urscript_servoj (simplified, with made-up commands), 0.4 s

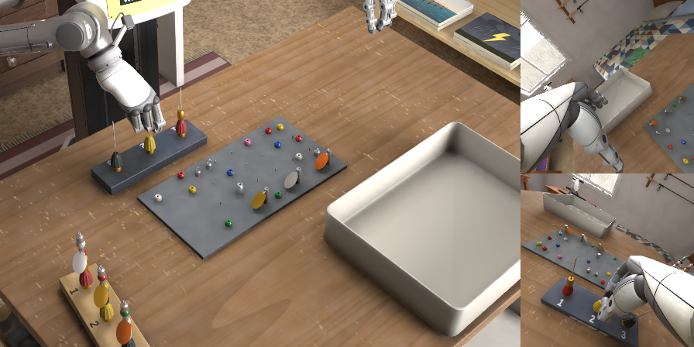R joints 57 81 -39 123 -104 69 -126, 529 -226 89, 0 18 -98, 99 13 2, 1, tips 18 39 122, 19 64 124, 7 48 72, -10 45 64. L joints 99 54 -56 100 77 -97 65, 678 135 323, 0 0 -100, -100 0 0, 104, tips 9 10 133, 25 -112 135, 6 -113 135, -11 -113 131. Torso joints 572. Camera 1686 -809 1203, -58 43 -69, 56 83 5
right: servoj([0.9997, 1.4115, -0.6886, 2.1472, -1.8196, 1.1976, -2.1972])
right: rq_move(253)
right: set_thumb([0.018, 0.039, 0.122])
right: set_index([0.019, 0.064, 0.124])
right: set_middle([0.007, 0.048, 0.072])
right: set_ring([-0.010, 0.045, 0.064])
left: servoj([1.7269, 0.9400, -0.9691, 1.7495, 1.3442, -1.7016, 1.1409])
left: rq_move(0)
left: set_thumb([0.009, 0.010, 0.133])
left: set_index([0.025, -0.112, 0.135])
left: set_middle([0.006, -0.113, 0.135])
left: set_ring([-0.011, -0.113, 0.131])
set_torso([0.572])

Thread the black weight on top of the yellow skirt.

right: servoj([0.9691, 1.4055, -0.7005, 2.1563, -1.8563, 1.1731, -2.1879])
right: rq_move(255)
right: set_thumb([0.018, 0.043, 0.121])
right: set_index([0.020, 0.060, 0.122])
